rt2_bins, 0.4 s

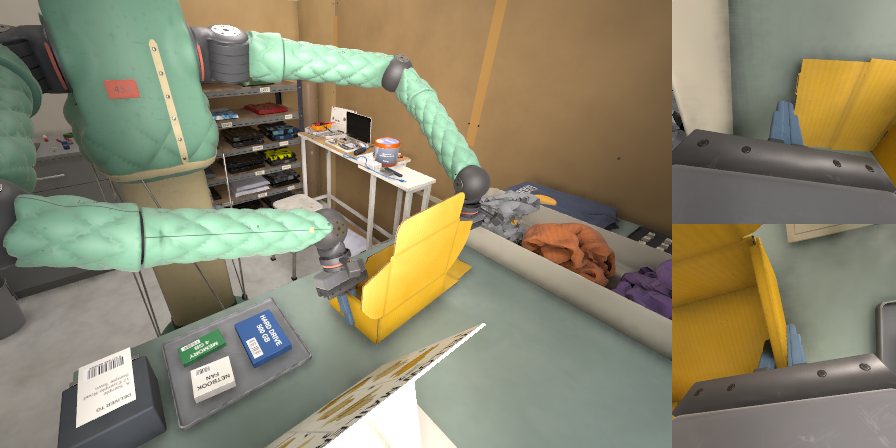R 707 234 22, 43 4 -90, 11 -99 0, 9. L 672 637 27, 3 0 -100, -3 -100 0, 0. Base. Camera 1095 -71 560, -71 47 -51, 55 83 0

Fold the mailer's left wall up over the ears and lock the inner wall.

0 128 128 128 128 128 128 236 128 129 126 128 131 127 255 128 128 128
